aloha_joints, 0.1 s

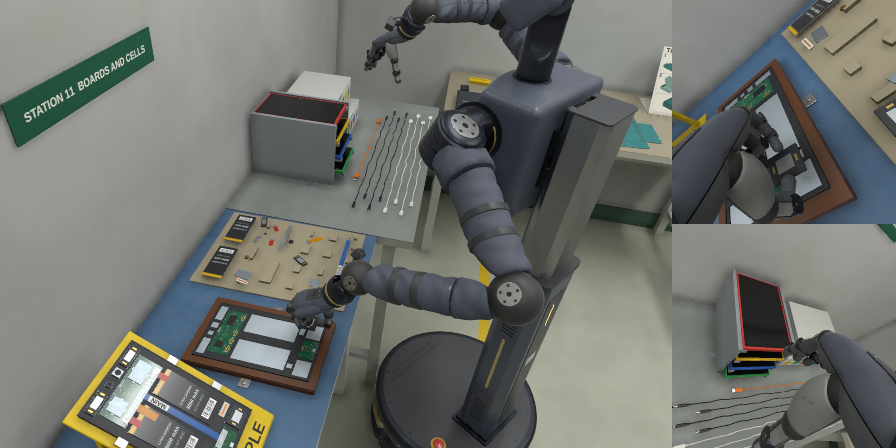R joints 109 27 -85 110 -106 93 -98, 504 -38 428, 0 0 -100, 100 0 0, 96, tips 15 -12 123, 21 106 124, 4 106 125, -13 107 122, -28 104 102. L joints -65 21 39 125 29 -39 28, 177 498 45, 1 0 -100, -83 -56 -1, 18, tips 17 -24 107, 17 -68 108, 6 -44 63, -10 -42 56, -22 -41 51. Torso joints 738. Base. Camera -428 1019 957, 57 -55 -61, -67 -74 5
[-1.139, 0.369, 0.678, 2.186, 0.506, -0.679, 0.481, 0.18, 0.017, -0.024, 0.107, 0.017, -0.068, 0.108, 0.006, -0.044, 0.063, -0.010, -0.042, 0.056, -0.022, -0.041, 0.051, 1.902, 0.471, -1.477, 1.924, -1.851, 1.619, -1.709, 1.00, 0.015, -0.012, 0.123, 0.021, 0.106, 0.124, 0.004, 0.106, 0.125, -0.013, 0.107, 0.122, -0.028, 0.104, 0.102, 0.738, 0.000, 0.000, 0.000]

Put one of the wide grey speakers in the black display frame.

[-1.173, 0.336, 0.788, 2.087, 0.756, -0.611, 0.228, 0.02, 0.017, -0.029, 0.105, 0.018, -0.061, 0.106, 0.006, -0.044, 0.063, -0.011, -0.042, 0.056, -0.021, -0.041, 0.051, 1.903, 0.472, -1.476, 1.923, -1.849, 1.619, -1.710, 1.00, 0.015, -0.012, 0.123, 0.021, 0.106, 0.124, 0.004, 0.106, 0.125, -0.013, 0.107, 0.122, -0.028, 0.104, 0.102, 0.737, 0.000, 0.000, 0.000]
